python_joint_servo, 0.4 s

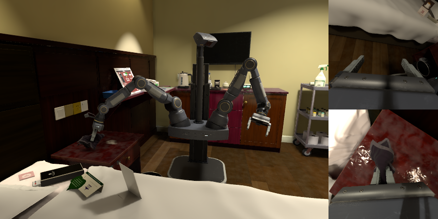R joints 36 43 -24 66 4 35 2, 453 -696 72, 22 -32 -92, -82 -57 0, 14. L joints 83 6 -1 132 58 58 45, 247 400 132, 72 -29 -63, -16 -95 26, 110. Torso joints 269. Base. Camera 1637 85 559, -95 -22 -21, -22 98 -1
right.servo_j([0.623, 0.752, -0.427, 1.151, 0.069, 0.607, 0.035])
right.gripper.move(0.014)
left.servo_j([1.441, 0.107, -0.024, 2.304, 1.015, 1.013, 0.783])
left.gripper.move(0.110)
torso.move(0.269)
base.move(0.000, 0.000, 0.000)

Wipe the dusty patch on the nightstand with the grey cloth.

right.servo_j([0.420, 0.553, -0.562, 1.609, 0.000, 0.437, 0.180])
right.gripper.move(0.007)
